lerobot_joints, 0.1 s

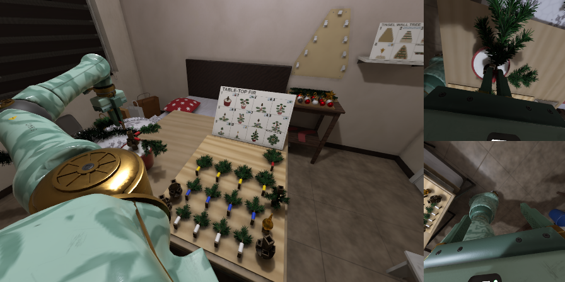R joints 129 58 -81 126 -107 136 -156, 338 -235 367, 0 0 -100, 0 -100 0, 110. L joints 97 121 -78 69 130 -122 117, 98 769 229, 2 2 -100, 80 60 2, 10. Torso joints 281. Base. Head 59 36. Camera 135 75 552, 42 69 -59, 85 -52 0
{"right_j1.pos": 129.4, "right_j2.pos": 57.9, "right_j3.pos": -81.1, "right_j4.pos": 126.4, "right_j5.pos": -106.6, "right_j6.pos": 135.7, "right_j7.pos": -156.0, "right_grip.pos": 100, "left_j1.pos": 97.3, "left_j2.pos": 121.4, "left_j3.pos": -78.3, "left_j4.pos": 69.4, "left_j5.pos": 129.7, "left_j6.pos": -121.5, "left_j7.pos": 116.7, "left_grip.pos": 10, "t1.pos": 281.0, "forward.pos": 0.0, "left.pos": 0.0, "turn_left.pos": 0.0, "pan.pos": 58.7, "tilt.pos": 36.1}

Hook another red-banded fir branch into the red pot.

{"right_j1.pos": 129.4, "right_j2.pos": 57.9, "right_j3.pos": -81.1, "right_j4.pos": 126.4, "right_j5.pos": -106.6, "right_j6.pos": 135.7, "right_j7.pos": -155.9, "right_grip.pos": 100, "left_j1.pos": 98.2, "left_j2.pos": 121.7, "left_j3.pos": -79.9, "left_j4.pos": 70.1, "left_j5.pos": 128.9, "left_j6.pos": -120.1, "left_j7.pos": 116.2, "left_grip.pos": 0, "t1.pos": 281.0, "forward.pos": 0.0, "left.pos": 0.0, "turn_left.pos": 0.0, "pan.pos": 58.7, "tilt.pos": 36.1}
